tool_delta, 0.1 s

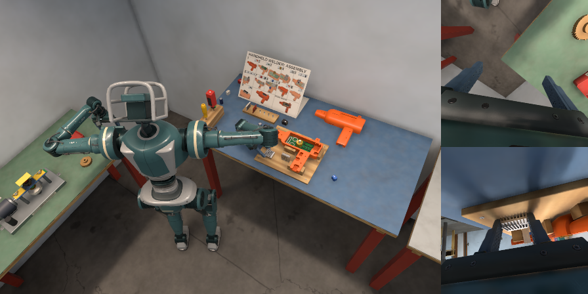R 82 1443 1021, 59 70 -40, 57 0 82, 46. L -824 1317 1186, 0 100 1, -100 0 7, 110. Base. Camera 1471, -10 80 60, 99 12 0

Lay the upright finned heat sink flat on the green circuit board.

R500500500500500500489 L500500500
